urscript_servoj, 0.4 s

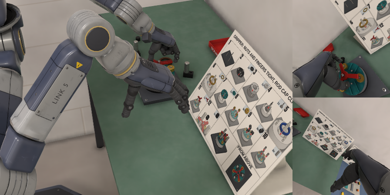R joints 90 71 -50 118 77 -98 15, 375 -380 327, 0 0 -100, 100 0 0, 96, tips 15 -12 123, 21 106 124, 4 106 125, -13 107 122, -28 104 102. L joints 29 67 -93 90 31 -73 68, 552 80 105, 0 5 -100, -100 -1 0, 48, tips 15 -4 124, 15 -90 125, 6 -43 74, -10 -41 65, -22 -40 58. Torso joints 658. Base. Camera 199 -973 865, 20 74 -64, 96 -28 -2
servoj([1.5742, 1.2333, -0.8691, 2.0608, 1.3474, -1.7188, 0.2588]) # right
rq_move(0) # right
set_thumb([0.015, -0.012, 0.123]) # right
set_index([0.021, 0.106, 0.124]) # right
set_middle([0.004, 0.106, 0.125]) # right
set_ring([-0.013, 0.107, 0.122]) # right
set_little([-0.028, 0.104, 0.102]) # right
servoj([0.5007, 1.1691, -1.6305, 1.5691, 0.5488, -1.2788, 1.1940]) # left
rq_move(128) # left
set_thumb([0.015, -0.004, 0.124]) # left
set_index([0.015, -0.090, 0.125]) # left
set_middle([0.006, -0.043, 0.074]) # left
set_ring([-0.010, -0.041, 0.065]) # left
set_little([-0.022, -0.040, 0.058]) # left
set_torso([0.658])
set_base([0.000, 0.000, 0.0000])

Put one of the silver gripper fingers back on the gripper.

servoj([1.5723, 1.2366, -0.8666, 2.0596, 1.3498, -1.7204, 0.2607]) # right
servoj([0.5088, 1.2362, -1.5855, 1.5711, 0.6324, -1.2762, 1.1276]) # left
rq_move(174) # left
set_thumb([0.015, -0.016, 0.124]) # left
set_index([0.015, -0.077, 0.125]) # left
set_ring([-0.010, -0.040, 0.066]) # left
set_little([-0.021, -0.039, 0.060]) # left
set_torso([0.657])
set_base([0.000, 0.000, -0.0001])
